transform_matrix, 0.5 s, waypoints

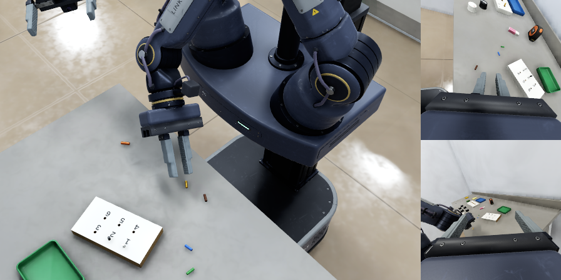R 410 -235 227, 53 84 -7, 82 -53 -20, 110. L 399 100 61, 38 68 -63, 92 -24 30, 22. Camera 681 494 777, -41 -45 -79, -74 67 0
right matrix: 0.203 0.823 0.531 0.410 -0.047 -0.534 0.844 -0.235 0.978 -0.196 -0.070 0.227; gripper: 0.110
left matrix: -0.049 0.925 0.378 0.399 0.695 -0.240 0.678 0.100 0.717 0.295 -0.631 0.061; gripper: 0.022

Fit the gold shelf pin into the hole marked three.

right matrix: 0.202 0.823 0.531 0.410 -0.046 -0.534 0.844 -0.235 0.978 -0.195 -0.070 0.227
left matrix: 0.290 0.816 0.500 0.382 0.408 -0.578 0.706 0.096 0.866 0.000 -0.501 0.025
